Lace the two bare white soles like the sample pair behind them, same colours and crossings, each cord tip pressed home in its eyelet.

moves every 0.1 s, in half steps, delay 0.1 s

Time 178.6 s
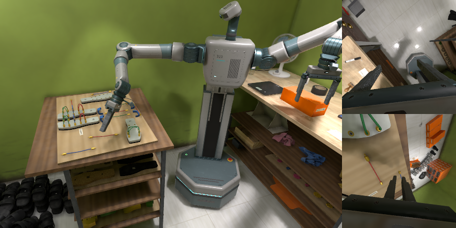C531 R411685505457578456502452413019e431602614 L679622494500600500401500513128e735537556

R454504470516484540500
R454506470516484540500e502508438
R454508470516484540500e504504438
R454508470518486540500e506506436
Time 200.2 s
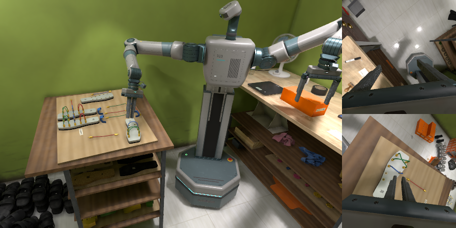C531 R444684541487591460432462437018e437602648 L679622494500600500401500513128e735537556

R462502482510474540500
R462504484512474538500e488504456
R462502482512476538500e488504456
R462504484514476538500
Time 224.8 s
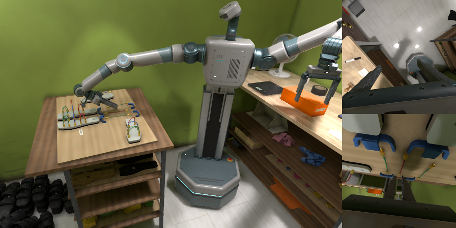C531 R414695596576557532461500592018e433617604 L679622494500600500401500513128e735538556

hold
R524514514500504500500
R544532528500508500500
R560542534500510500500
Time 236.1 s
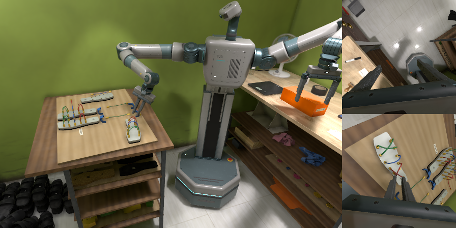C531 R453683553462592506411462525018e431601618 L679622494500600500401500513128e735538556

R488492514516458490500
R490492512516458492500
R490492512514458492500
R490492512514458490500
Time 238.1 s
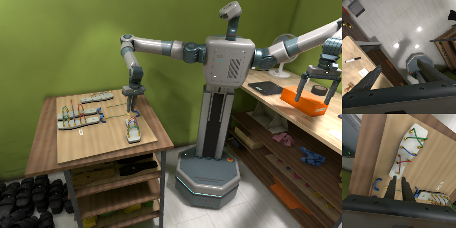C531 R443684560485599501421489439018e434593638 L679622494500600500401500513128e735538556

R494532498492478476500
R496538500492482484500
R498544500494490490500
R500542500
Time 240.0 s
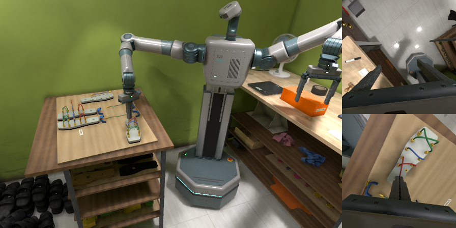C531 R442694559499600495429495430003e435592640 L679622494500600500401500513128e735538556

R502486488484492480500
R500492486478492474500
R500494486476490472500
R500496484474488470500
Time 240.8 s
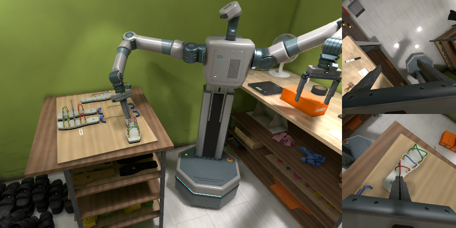C531 R442693553533590472437499423003e436593646 L679622494500600500401500513128e735538556

R500496484480490474500e494522486
R502500488486492480500
R502500488490494484500
hold
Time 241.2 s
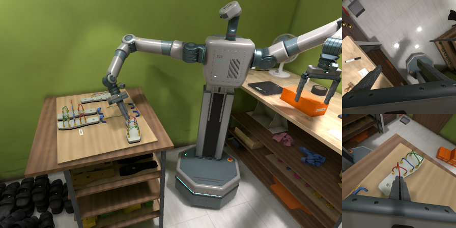C531 R442693551546582465441500420003e435596644 L679622494500600500401500513128e735538556

hold
R502498500498500500500
R502498502
hold
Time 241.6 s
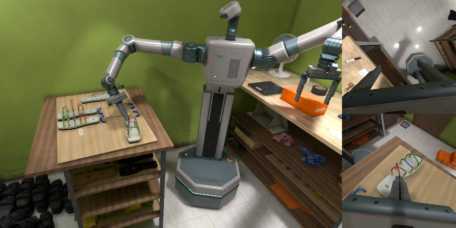C531 R442693550548580464441499419003e435597643 L679622494500600500401500513128e735538556

hold
R504500500
R504506498
R504510498
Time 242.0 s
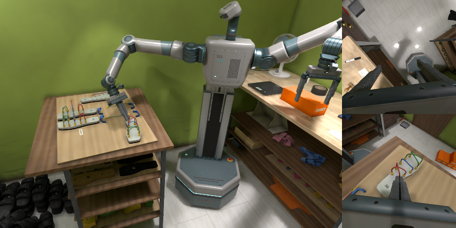C531 R442694550548580464441499419003e435597643 L679622494500600500401500513128e735538556

R502514500500500498500
R502520504494500494500
R500526506488500492500
R500534506488500494500
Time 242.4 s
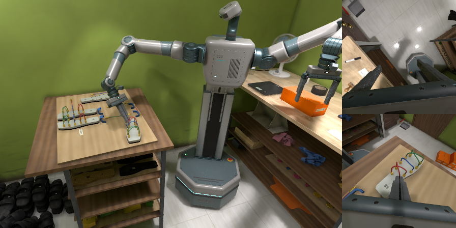C531 R442697550550578462441499419003e435598642 L679622494500600500401500513128e735537556

R498540504
R500534502
hold
R502520502
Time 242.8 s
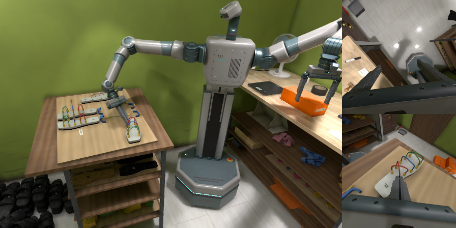C531 R442698550552574457440496420003e434599641 L680622494500600500401500513128e735537556

R502510504
R502506504
hold
hold
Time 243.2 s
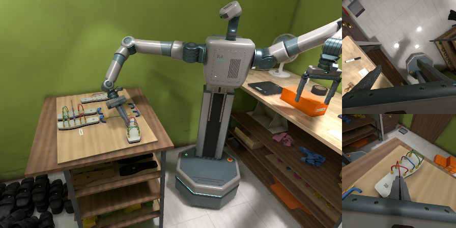C531 R442698550552575459441497419003e435599641 L679622494500600500401500513128e735538556

R502508502
hold
R502508502502500502516
hold
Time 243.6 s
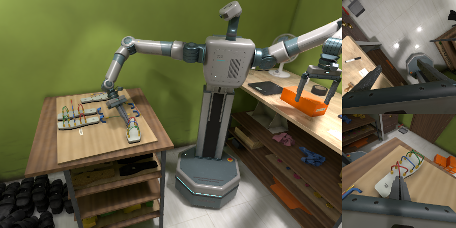C531 R442698550551575459441497420003e435599641 L680622494500600500401500513128e735538556

hold
hold
R500494504
R494476510
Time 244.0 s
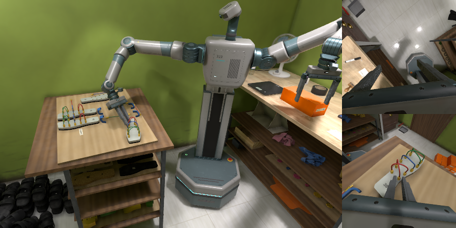C531 R442700550551576460441497420019e435599641 L679622494500600500401500513128e735538556

R486454516
R480428518
R480408518
R484394516
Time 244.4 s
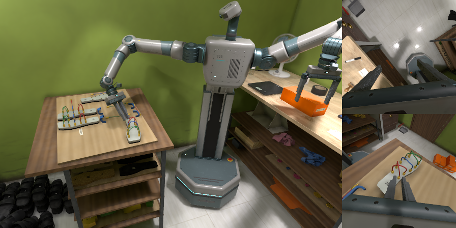C531 R439689552551576460441497420019e436596647 L679622494500600500401500513128e735538556

R488390512
R492400508
R496416506
R500448504
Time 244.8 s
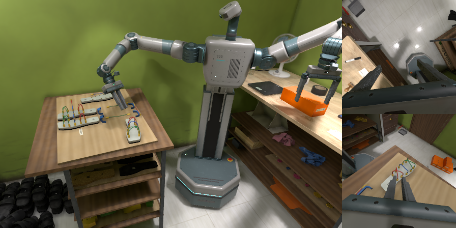C531 R437672554550576460441497420019e439593653 L679622494500600500401500513128e735537556

R502474502
hold
hold
hold
R502498502 B503499497
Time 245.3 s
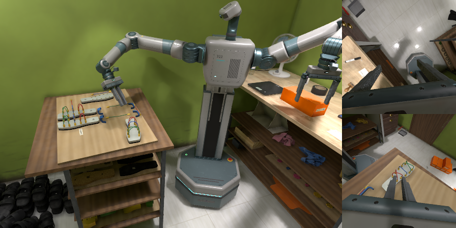C531 R437669554551576460441497420019e439592654 L679622494500600500401500513128e735537556

B512498489
B525495478
B537492467
B547490459
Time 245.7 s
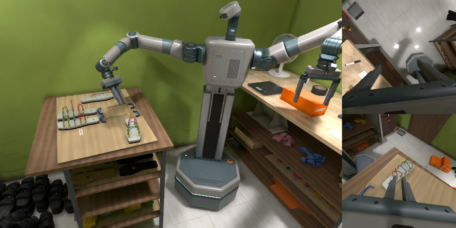C531 R432668556549576457437496422019e438592655 L672621485500600499401500517128e727538538

B554489453
B556488451
B555488451
B551488454
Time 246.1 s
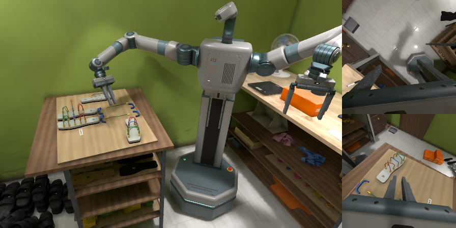C531 R415669557542576451427497432019e436592655 L642622451500600500405500531128e705537498

B544490459
B534493468
B522496479
B509498491
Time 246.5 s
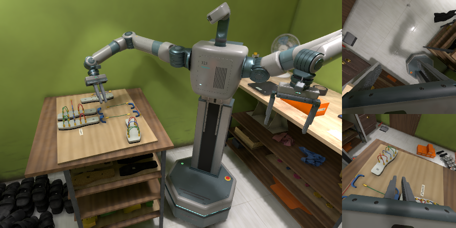C531 R401669561537576446419497441019e435592657 L615622431501600500409500542128e687537473

hold
hold
hold
hold
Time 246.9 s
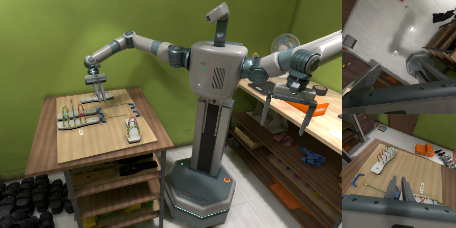C531 R402668563536576446419496442019e435592657 L615621431500600500409500542128e686538473

hold
hold
hold
hold
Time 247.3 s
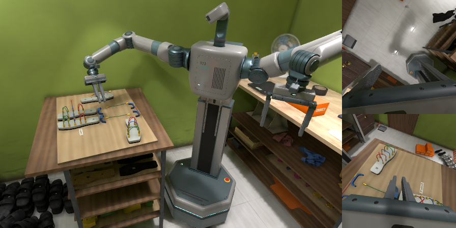C531 R401669562536576446419497441019e434592656 L614622430500600500409500542128e686537473

hold
hold
hold
R503502501 L503502501
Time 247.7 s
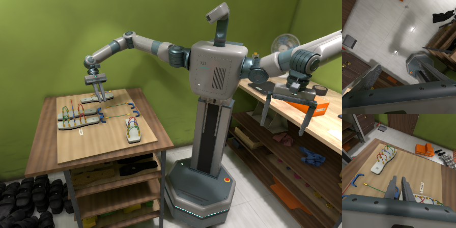C531 R401669562536576446419497442019e434592656 L614622430500600500409500542128e686538473

R503514501e500516500 L503514501e500516500
R503532501e500534500 L503534503e500534500
R503548501e499550498 L503550501e499550498
R502554499e497554499 L503556501e499554498
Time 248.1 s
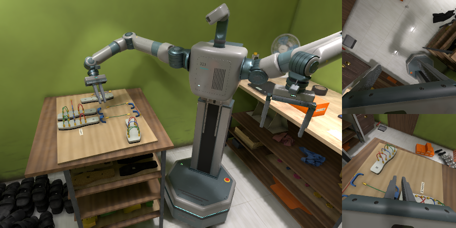C531 R401673562536576446419497442019e434597656 L614625431500600500409500542128e686542473

R503550501e499552498 L503552501e499552498
R503538501e500546500 L503540501e498546501
Re500528500 L504522501
hold
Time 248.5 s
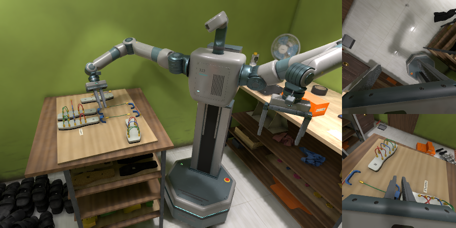C531 R401681562536576446419497441019e434605656 L614634430500600500409500542128e686550473

hold
L503500501
hold
hold
R509500510506504494500
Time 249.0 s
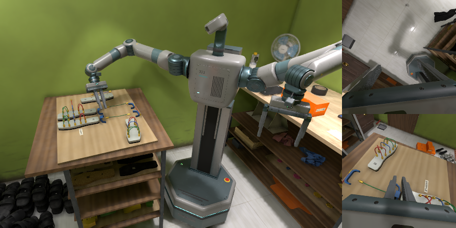C531 R401682562536576446419497442019e434605656 L614635430500600500409500542128e686550473

R516502516515510487500
R519502519524516482500
R518502517529520478500
R518502515532522475500
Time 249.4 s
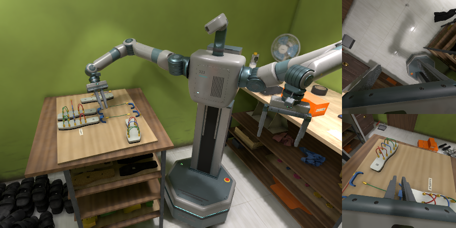C531 R403682565539578451415509447019e434603656 L614634430500600500409500542128e686550473

R516504516534522474500
R515504514534522476500
R513504515535522478500
R515504514535522478500
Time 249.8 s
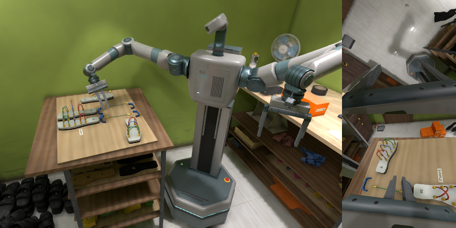C531 R406683567545581461412531463019e431602652 L614635430500600500409500542128e686550473

R515504514535522478500
R515506514538522479500
R514506512538522481500
R513506513538522481500
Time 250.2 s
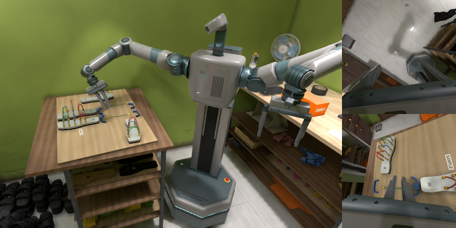C531 R408684569551582473414548484019e427602647 L614635430500600500409500542128e686550473

R513506513537524484500
R515506514537524484500
R515506514537522486500
R515506514539522485500
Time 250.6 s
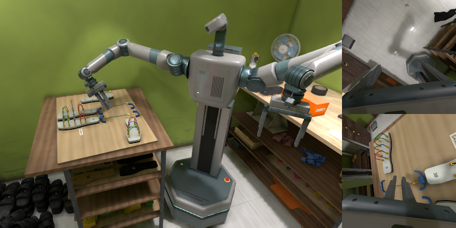C531 R410686572556581484419558509019e425603643 L614635430500600500409500542128e686550473

R513506513540522487500
R513506513541522489500
R513506513541522489500
R513506515541522489500
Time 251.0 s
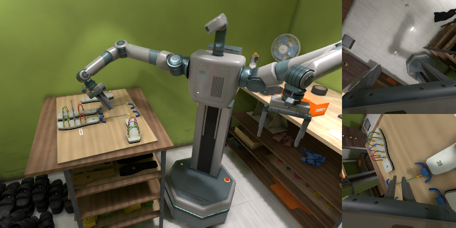C531 R412687574561579495427559534019e422605638 L614635430500600500409500542128e686551473

R515508514541520491500
R514508512541520491500
R514508512542520493500
R513508513542520493500
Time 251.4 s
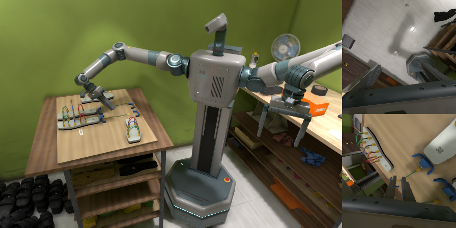C531 R414689576566575506436552557019e419609633 L614635430500600500409500542128e686551473

R513508513542520495500
R513508513542518495500
R514508512543518497500
R514510512543518497500
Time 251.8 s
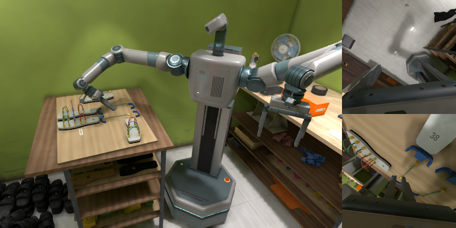C531 R416691578570569517446537575019e417612628 L614635430500600500409500542128e686551473

R513508513544518499500
R513510513544516499500
R513510513542514499500
R515512514536512501500
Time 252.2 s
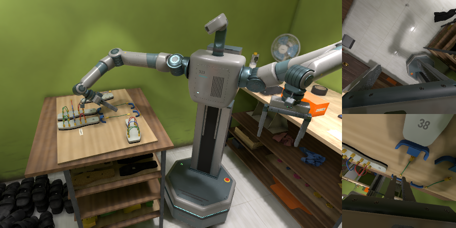C531 R418693580573562527455515588019e415617623 L614635430500600500409500542128e686551473

R516512516530510501500
R513508513519506500500
hold
hold
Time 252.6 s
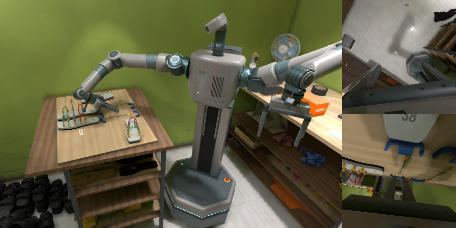C531 R420695582575557533460500591019e415619622 L614635430500600500409500542128e686551473

hold
R523516514498506501500
R545532528498512501500
R560542535500512500500
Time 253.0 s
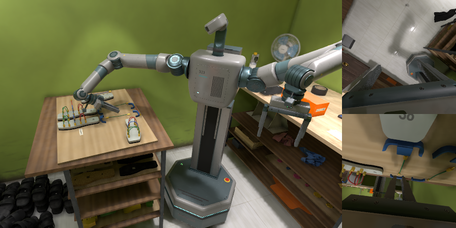C531 R422697583576557532461500592019e415617624 L614635430500600500409500542128e686551473

R560542529500510500500
R550534519
R538524513
R521512508
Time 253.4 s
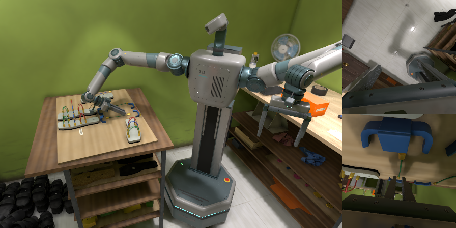C531 R431704588577557528466500594019e417615627 L614635431500600500409500542128e686551473

hold
R504500501
hold
R502498499500500500481
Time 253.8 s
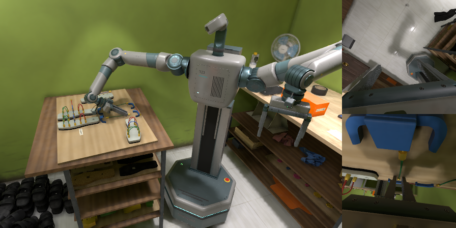C531 R433705589577557528466500594019e417615628 L614635430500600500409500542128e686550473

hold
hold
hold
hold
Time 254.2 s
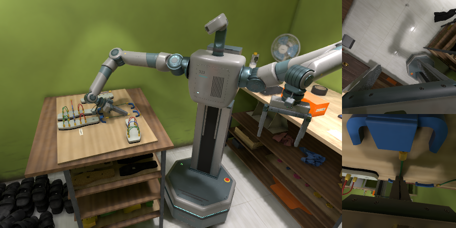C531 R433705588577557528466500594002e417615628 L614635430500600500409500542128e686551473

hold
R503474501499500504500
R501448502497500509500
R501422504493500519500e525446559
R502408506490500528500
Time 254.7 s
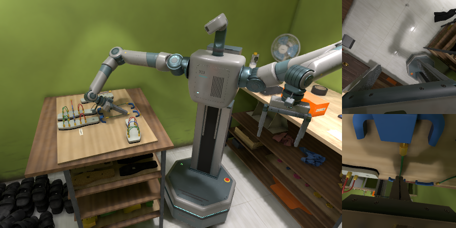C531 R433700588575560527466500594002e419610632 L614635430500600500409500542128e686551473

R502402508489502537500
R501400508493504542500
R499406509500506544500
R495412512505508542500
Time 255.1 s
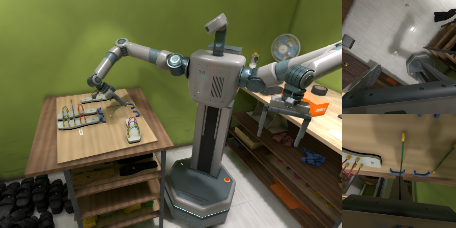C531 R432683590559577523468497595002e428598647 L614634431500600500409500542128e686551473

R492418515509512541500
R490422520512514542500
R487428525512516542500e539466538
R483434531511518541500e539472536
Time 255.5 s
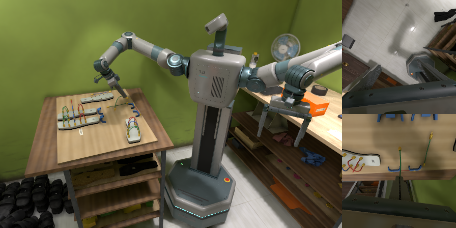C531 R431669592539589524477484596002e435590655 L614635430500600500409500542128e686551473

R475446540511520541500
R467458548511520541500
R463474554511522541500
R460486557510522539500
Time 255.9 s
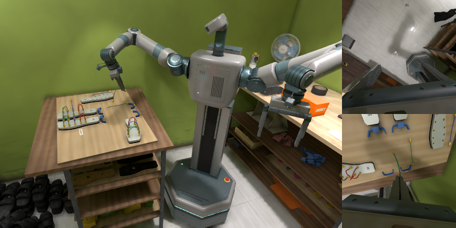C531 R426660599518595527494474596002e443584661 L614635430500600500409500542128e686551473

R456494560512524536500e538476528
R450496567513528534500e532482521
R442498573517532526500
R436498582523536518500
